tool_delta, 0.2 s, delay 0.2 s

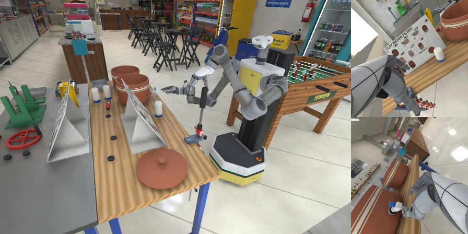R -79 632 1389, -91 0 -40, -39 22 89, 26, tips 14 22 134, 16 80 136, 7 47 80, -11 43 71. L 147 426 955, 0 100 0, 92 0 38, 104, tips 9 10 133, 25 -112 135, 6 -113 135, -11 -113 131. Base. Camera 1481, 2 54 84, 100 -4 0

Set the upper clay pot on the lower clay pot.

R500501496499501501499t499500500i500500500m500500500r500500500 L500500500 B500500500
